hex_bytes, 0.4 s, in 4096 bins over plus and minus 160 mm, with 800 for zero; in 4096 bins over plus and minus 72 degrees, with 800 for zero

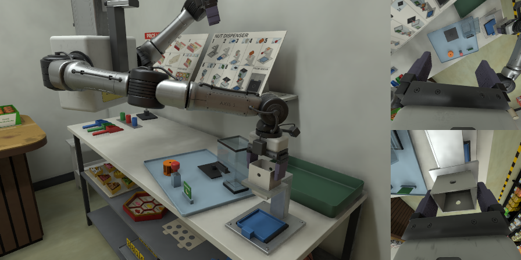R 196 341 681, 0 100 0, 64 0 -76, 81. L 67 -72 1036, 26 97 -1, -5 0 -100, 94. Base. Camera 545, 0 31 95, 100 1 0

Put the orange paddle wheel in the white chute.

86D6C160980F7C48328F8800800800800800800000800800800
